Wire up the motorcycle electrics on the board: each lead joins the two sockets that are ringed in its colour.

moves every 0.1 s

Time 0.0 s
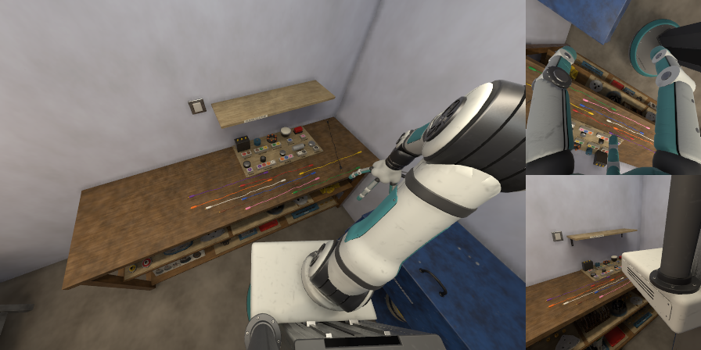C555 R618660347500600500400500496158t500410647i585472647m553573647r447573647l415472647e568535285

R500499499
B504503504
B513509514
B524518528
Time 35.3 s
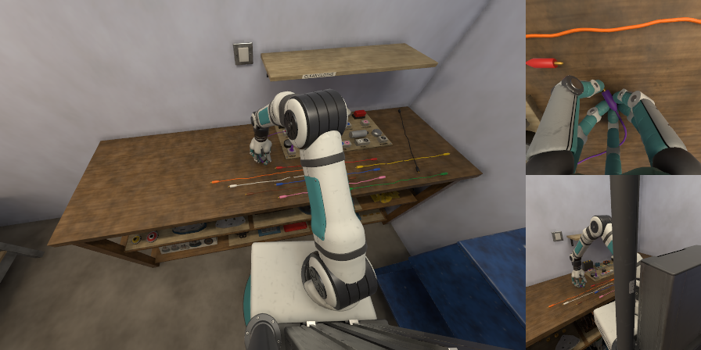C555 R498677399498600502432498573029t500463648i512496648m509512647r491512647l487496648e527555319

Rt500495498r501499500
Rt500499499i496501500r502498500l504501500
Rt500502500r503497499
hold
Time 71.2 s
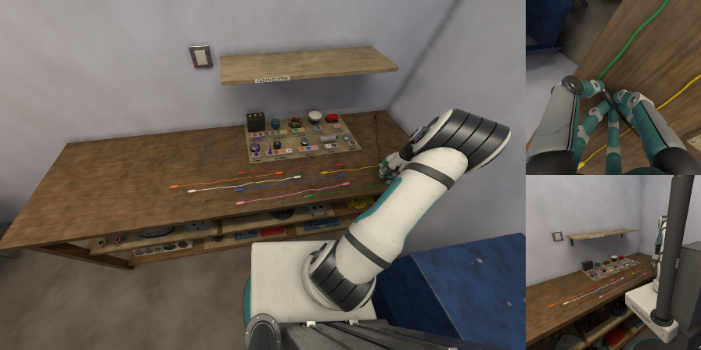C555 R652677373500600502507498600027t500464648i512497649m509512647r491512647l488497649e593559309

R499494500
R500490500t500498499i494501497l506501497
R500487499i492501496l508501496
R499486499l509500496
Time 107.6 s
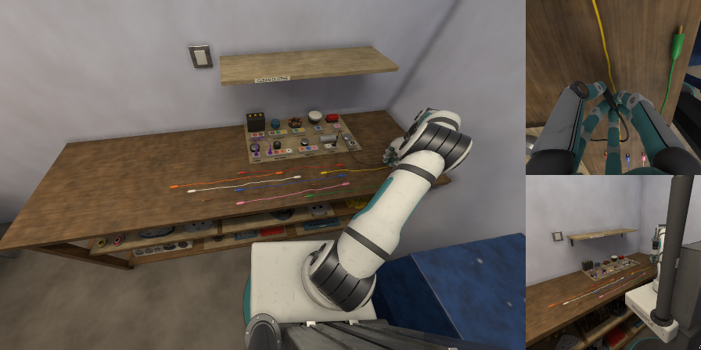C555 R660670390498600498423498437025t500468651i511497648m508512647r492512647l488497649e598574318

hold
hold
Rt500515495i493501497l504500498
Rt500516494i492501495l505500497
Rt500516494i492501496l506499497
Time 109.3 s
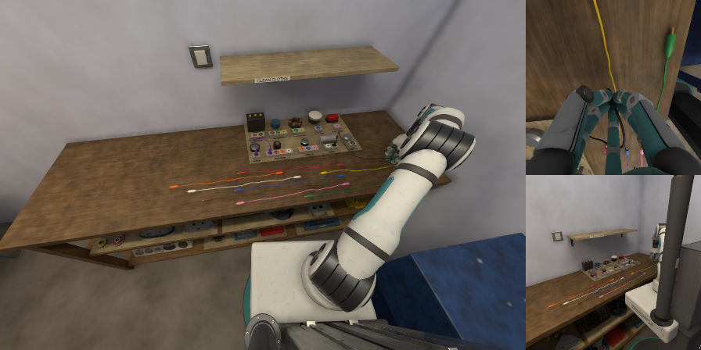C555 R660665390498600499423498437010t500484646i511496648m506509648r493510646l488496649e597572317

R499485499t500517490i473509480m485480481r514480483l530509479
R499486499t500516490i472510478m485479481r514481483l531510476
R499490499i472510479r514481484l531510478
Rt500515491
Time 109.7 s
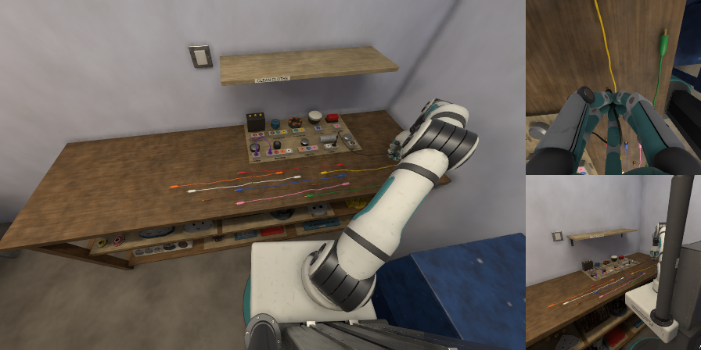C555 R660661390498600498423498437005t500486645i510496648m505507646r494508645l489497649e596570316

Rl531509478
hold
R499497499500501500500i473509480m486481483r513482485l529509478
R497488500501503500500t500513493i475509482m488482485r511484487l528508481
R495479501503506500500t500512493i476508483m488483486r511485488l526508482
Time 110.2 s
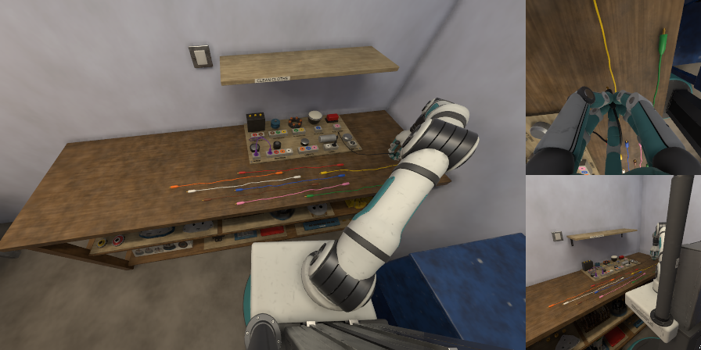C555 R659659390498600499421498438005t500486645i510496648m505507646r494508645l489497649e596569316

R491480504504512500500t500511494i477508484m489484487r510486489l525507483
R487486506505516500500t500510494i478508485m489485488l525507484
R485492508505518500500i478507486m490485488r509487490l524507484
R486495507506518501500i479507486
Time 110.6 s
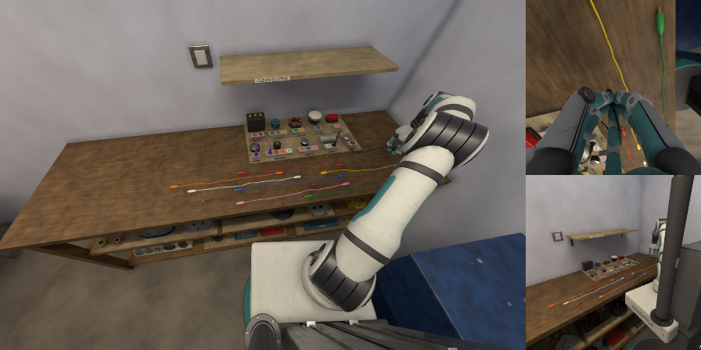C555 R656653392499600505412501453006t500486645i510496648m505508646r494508645l489497649e592563314

R487497507506518502500m490486489l523507485
R488497506505519502500t500510495
R488497506505519502500r509487491
R488498506505518503500i479507486
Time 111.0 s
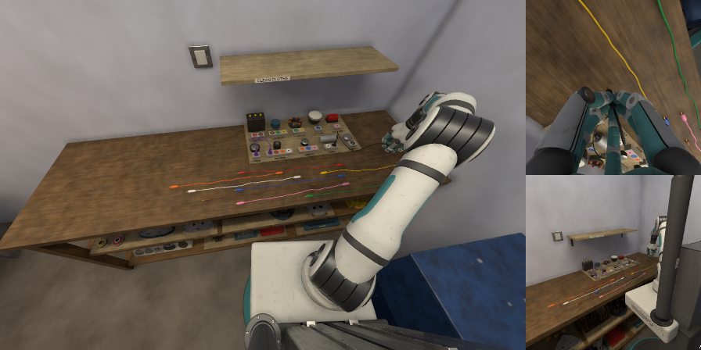C555 R650652396499599513402501480006t500486645i510496648m505507646r494508645l489497649e589559312

R489498506505518503500
R490499505505518503500
R490499505504518504500
R490499505504518504500
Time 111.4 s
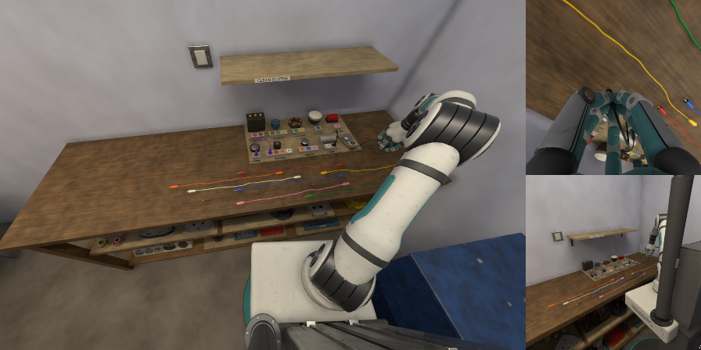C555 R645652399498598521401496511006t500486646i510496648m505508646r494508646l489497649e587556310

R490499505505518504500
R490498505505518504500
R490498505505518504500
R490499505504518505500
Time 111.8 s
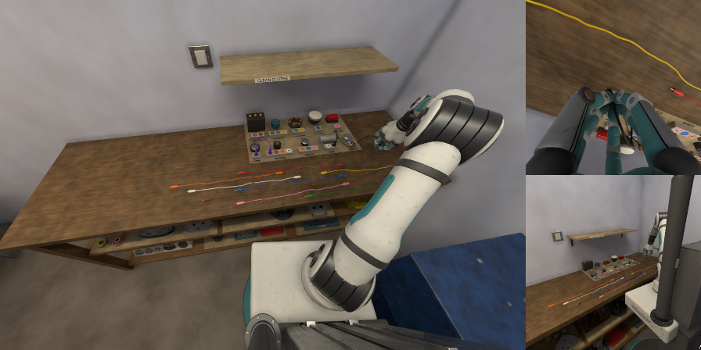C555 R641652402499596528408489537006t500486646i510496648m505508646r494508646l489497649e584554309

R491499504504518505500
R491499504505518505500
R491499504505518506500
R491498505504517506500
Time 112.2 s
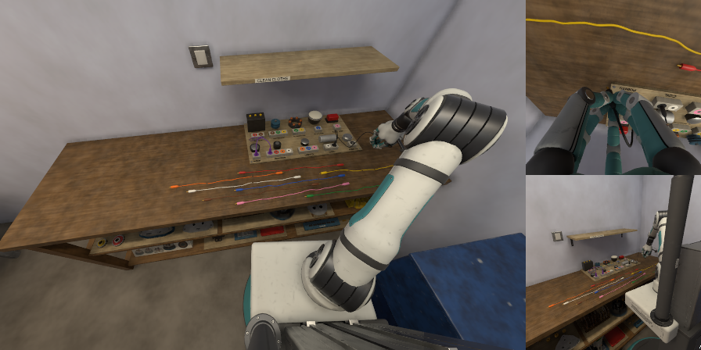C555 R638652404500594534422479559006t500486646i510496648m505508646r494508646l489497649e582552308

R491499505504517506500
R490499505505517506500
R490499505505518506500
R491499505504518506500
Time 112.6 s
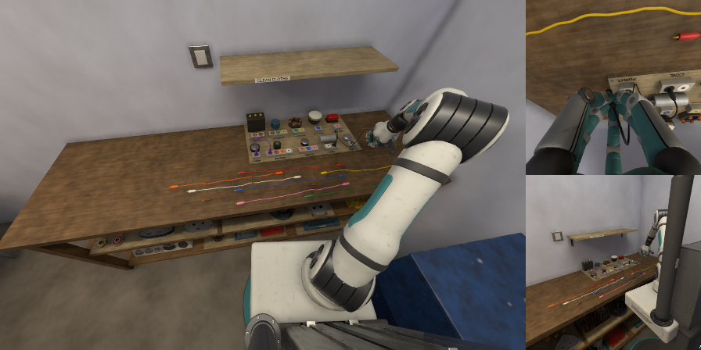C555 R634652407501592539439469573006t500486646i510496648m505508646r494508646l489497649e580550307

R491499506504517506500
R491499506505517507500
R490500506505517507500
R490501507505517507500
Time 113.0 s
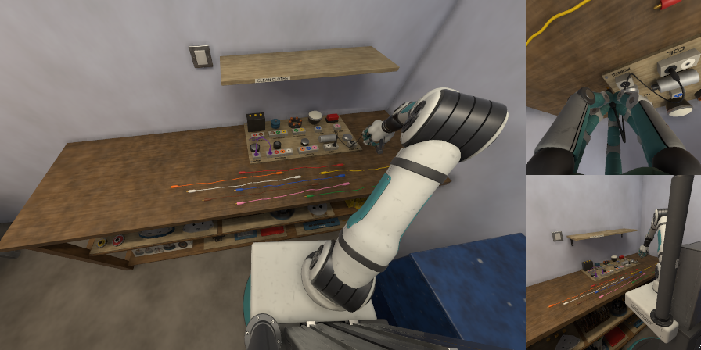C555 R630652410503589545467458585006t500486646i510496648m505508646r494508646l489497649e578549306

R490501508505517508500
R491501509505517508500
R491502511505516508500
R491505513505516508500
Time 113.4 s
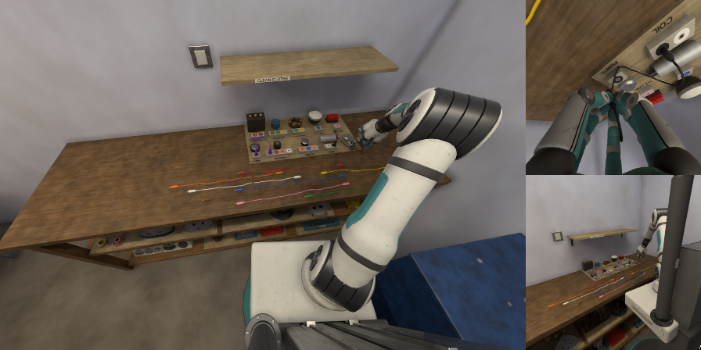C555 R626653415505586550495450586006t500486646i510496648m505508646r494508646l489497649e577549307

R493508516504514507500
R496511518503510505500
R499512519502506503500
R502511517501502501500
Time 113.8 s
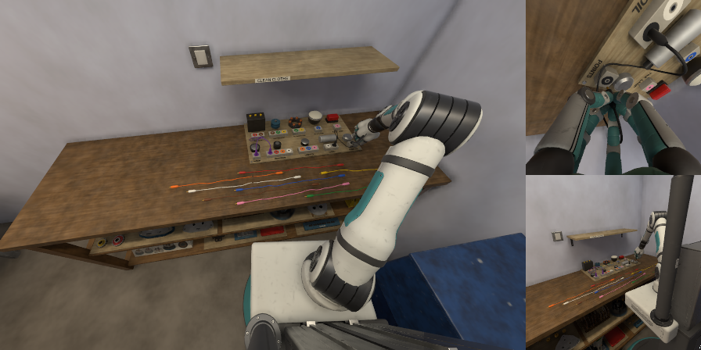C555 R624658423507585553513447584006t500486646i510496648m505508646r494508646l489497649e577553313

R502506510
hold
hold
hold
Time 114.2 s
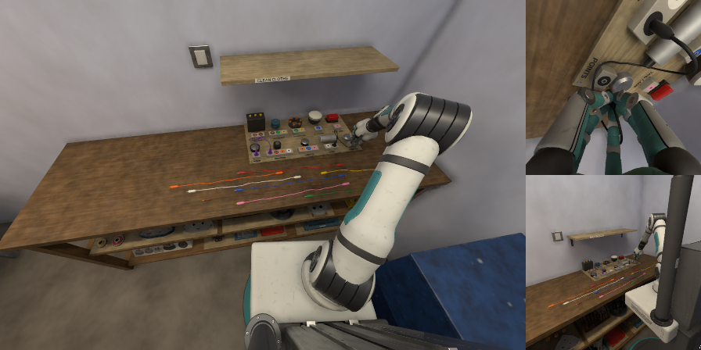C555 R625660425507584553513447584006t500486646i510496648m505508646r494508646l489497649e578555315

R500502499498500501500t500512493i476508484m488483487r511485488l526508483
R500504498496500502500t500515490i472510479m486480482r513481484l530509478
R500505498t500516490l531509477
R500503499i471510478m485479481r514481483
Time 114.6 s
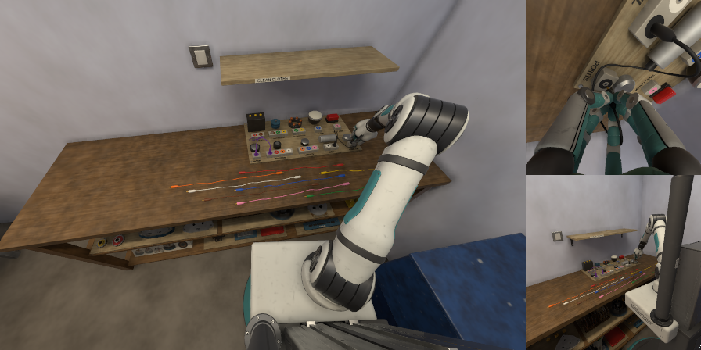C555 R625661425505586550514450585005t500487645i510496648m505507646r495508645l489497649e579556316

R500504499
R500504499
R500503499
R500503499
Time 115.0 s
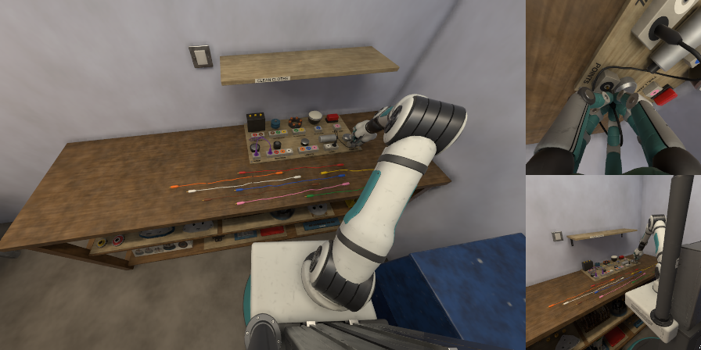C555 R625663425505586550513450585005t500487645i510496648m505507646r495508645l489497649e579557317

R500504499
R500505499
hold
R499505499
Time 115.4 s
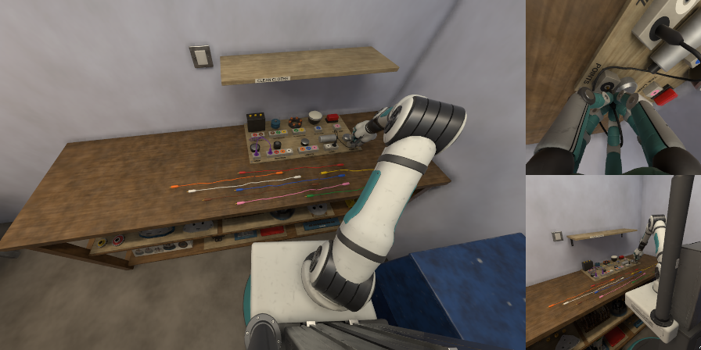C555 R625663425505586550513449585005t500487645i510497648m505508646r495508645l489497649e579557317

hold
hold
hold
R500504500t500518488i467511474m483476477r516477479l535510472
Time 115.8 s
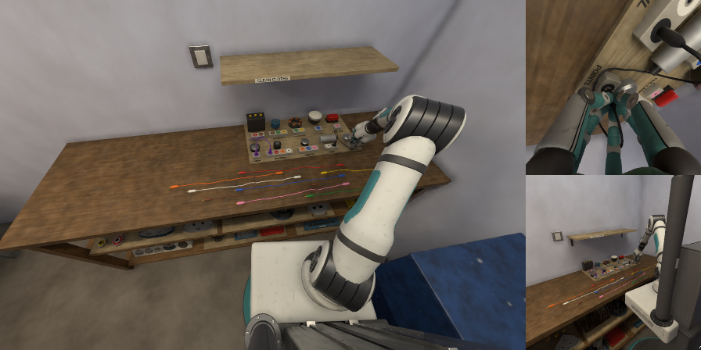C555 R625664425505586550513450585005t500487645i510497648m505508646r495508645l489497649e579558317

R500506500t500524483i461513464m479470468r520471470l542512462
R500507500t500524482i460513462m478469466r520471468l543513460
R500508500t500524482
R500508501
